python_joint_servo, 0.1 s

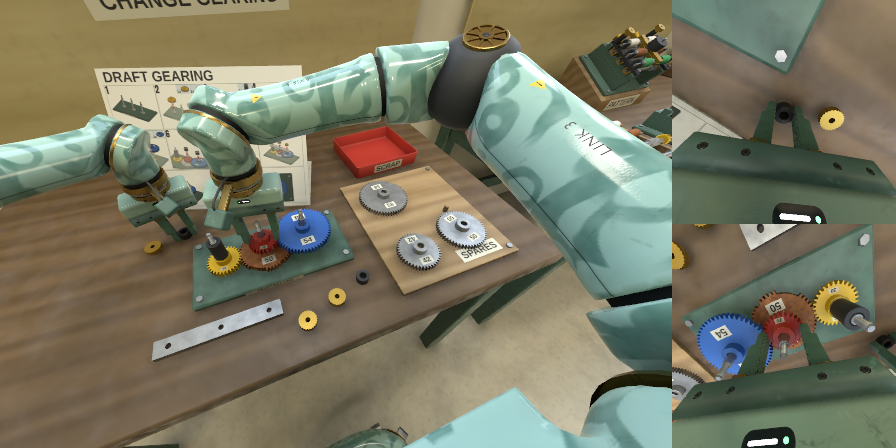R joints 119 8 -104 86 -105 94 -124, 531 6 61, 0 0 -100, 16 99 0, 45. L joints 112 23 -110 68 -105 90 -150, 647 170 5, 0 0 -100, -24 97 0, 23. Torso joints 174. Base. Camera 217 -27 412, 62 -23 -75, -35 -94 0
right.servo_j([2.077, 0.146, -1.822, 1.503, -1.831, 1.645, -2.167])
right.gripper.move(0.045)
left.servo_j([1.959, 0.403, -1.919, 1.184, -1.828, 1.567, -2.623])
left.gripper.move(0.023)
torso.move(0.174)
base.move(0.000, 0.000, 0.000)

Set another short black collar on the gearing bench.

right.servo_j([2.077, 0.145, -1.823, 1.501, -1.831, 1.645, -2.168])
right.gripper.move(0.018)
left.servo_j([1.953, 0.405, -1.919, 1.187, -1.830, 1.561, -2.619])
left.gripper.move(0.039)
